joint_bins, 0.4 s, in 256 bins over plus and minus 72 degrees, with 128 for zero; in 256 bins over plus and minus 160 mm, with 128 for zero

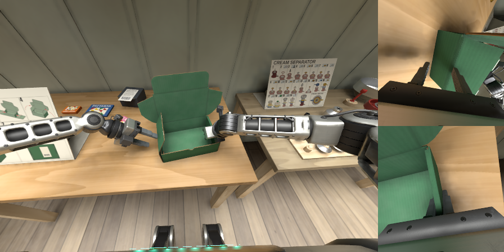R joints 67 38 -97 103 38 -61 69, 488 -122 24, 48 8 -87, 20 -98 1, 9. L joints 68 60 -97 101 120 -36 25, 430 152 72, 13 -72 -69, 13 -67 73, 56. Torso joints 419. Base. Head -2 48. Camera 117 -2 510, 66 -2 -75, -3 -100 0

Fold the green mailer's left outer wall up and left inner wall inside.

128 128 128 128 128 128 128 17 145 114 116 131 101 126 168 125 128 128 128 128 128 128
